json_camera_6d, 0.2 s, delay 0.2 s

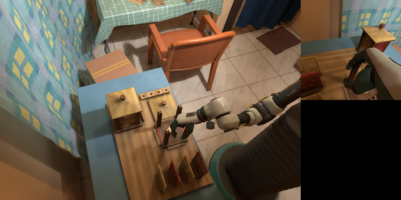R 132 161 913, -20 81 55, -93 -33 15, 21, tips 16 30 124, 23 65 125, 6 66 125, -10 40 66, -22 39 59. Base. Camera 1100, 1 -53 -85
{"arm": {"position": [0.132, 0.161, 0.913], "rotation": [-0.298, 0.481, -0.825, -0.933, -0.328, 0.146], "gripper": 0.021, "thumb": [0.016, 0.030, 0.124], "index": [0.023, 0.065, 0.125], "middle": [0.006, 0.066, 0.125], "ring": [-0.010, 0.040, 0.066], "little": [-0.022, 0.039, 0.059]}, "base": [0.000, 0.000, 0.000]}

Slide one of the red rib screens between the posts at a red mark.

{"arm": {"position": [0.122, 0.225, 0.893], "rotation": [-0.029, 0.531, -0.847, -0.998, -0.055, 0.000], "gripper": 0.026, "thumb": [0.015, 0.027, 0.124], "index": [0.023, 0.067, 0.125], "middle": [0.006, 0.068, 0.125], "ring": [-0.010, 0.040, 0.067], "little": [-0.021, 0.039, 0.060]}, "base": [0.000, 0.000, 0.000]}
